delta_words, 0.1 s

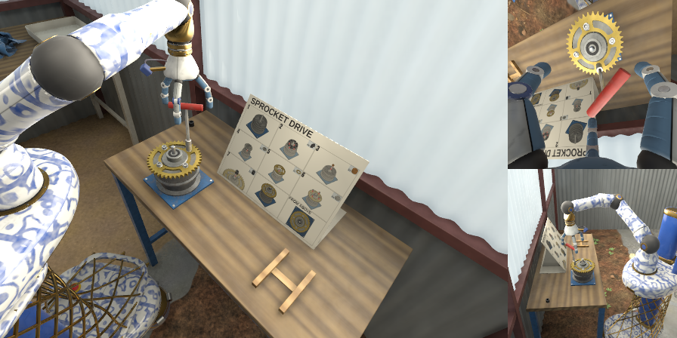R -164 480 694, 0 99 -16, 6 16 99, 133, tips 0 -74 146, 65 38 147, -65 38 147. Base. Camera 756, 5 72 69, 100 -7 0

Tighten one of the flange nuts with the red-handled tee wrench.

R left 1 up 1 near 8 tipaway 0 close 1t500500500i500499500m500499500
